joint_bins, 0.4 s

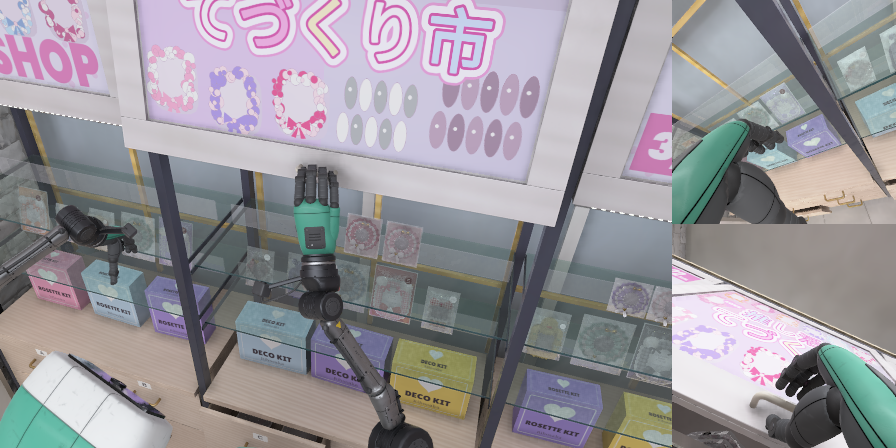R joints 59 51 -8 126 3 -37 49, 430 -254 463, 97 7 23, -24 7 97, 29, tips 15 25 124, 21 69 125, 4 69 125, -12 69 122, -28 72 109. L joints 120 45 -100 83 87 -74 38, 580 222 114, 0 0 -100, -100 0 0, 96, tips 15 12 123, 21 -106 124, 4 -106 125, -13 -107 122, -28 -104 102. Torso joints 451. Camera -388 -349 965, 81 4 -59, 6 -100 1

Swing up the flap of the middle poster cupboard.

135 120 119 116 123 134 125 78 128 128 128 128 128 128 128 128 128 128 128 128 128 128 128 127 127 128 126 128 128 127 255 128 128 128 128 128 128 128 128 128 128 128 128 128 128 128 128
